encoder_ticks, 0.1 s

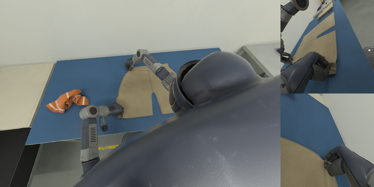R joints 44 43 -52 51 56 -52 -40, 608 -321 226, 0 0 -100, 91 42 0, 0, tips 17 47 119, 21 60 125, 5 58 124, -12 56 122, -27 57 110. L joints -9 2 -16 94 35 -83 -69, 316 -24 227, 0 0 -100, 9 100 0, 0, tips 16 -52 118, 21 -58 124, 4 -57 123, -12 -58 122, -28 -60 109. Torso joints 649. Base. Head -37 63. Camera 83 -39 901, 36 -27 -89, -60 -80 0
2553,2542,1461,2631,2687,1451,1588,0,17,47,119,21,60,125,5,58,124,-12,56,122,-27,57,110,1941,2073,1863,3123,2448,1103,1258,0,16,-52,118,21,-58,124,4,-57,123,-12,-58,122,-28,-60,109,649,0,0,2048,1626,2764

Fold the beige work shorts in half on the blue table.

2556,2540,1460,2632,2686,1450,1586,0,19,67,109,20,40,117,5,50,120,-12,54,122,-27,57,110,1938,2074,1860,3120,2447,1107,1261,0,20,-70,108,20,-42,118,4,-51,121,-12,-56,122,-27,-57,109,648,0,0,2048,1627,2764
